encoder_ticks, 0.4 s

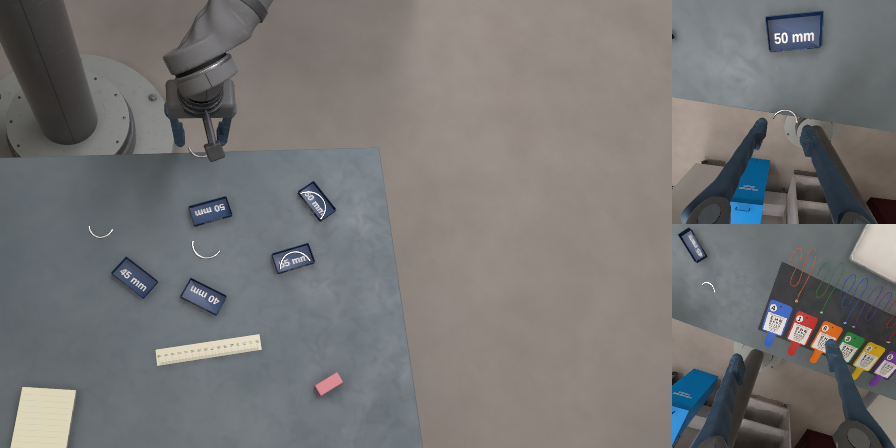R joints 83 71 -75 122 135 -122 92, 420 -341 206, 0 0 -100, 2 -100 0, 124. L joints 89 20 -111 88 118 -86 61, 519 76 30, -7 4 -100, -52 -86 0, 53. Camera 982 -226 1110, -18 34 -92, 60 78 17
2991,2852,1198,3434,3582,657,3094,124,3061,2280,786,3053,3390,1066,2744,53

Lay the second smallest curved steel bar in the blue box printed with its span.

2991,2852,1198,3434,3582,657,3094,124,3031,2162,757,2832,3588,903,2689,53
